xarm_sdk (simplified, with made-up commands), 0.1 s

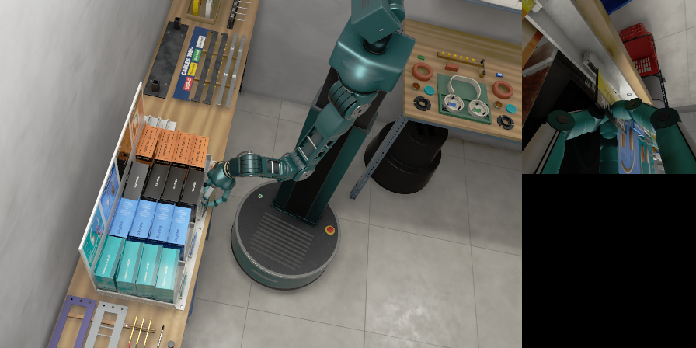R 414 -281 70, 52 -18 -84, 60 77 21, 0, tips 0 -5 152, 11 6 151, -7 4 152. Base. Camera 1152 6 1594, -52 -10 -85, -42 90 15
arm.set_servo_cartesian([414.2, -281.2, 69.8, 166.0, 30.6, 134.9])
arm.set_gripper_position(2)
arm.move_thumb(0.0, -5.2, 151.9)
arm.move_index(10.5, 6.1, 151.4)
arm.move_middle(-7.0, 4.0, 152.1)
base.move(0.0, 0.0, 0.0)

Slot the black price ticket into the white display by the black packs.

arm.set_servo_cartesian([414.1, -286.6, 67.8, 165.5, 30.8, 135.3])
arm.set_gripper_position(0)
arm.move_thumb(0.0, 4.8, 146.5)
arm.move_index(-1.5, -0.8, 144.4)
arm.move_middle(5.9, -3.1, 143.7)
base.move(0.1, 0.0, 0.0)
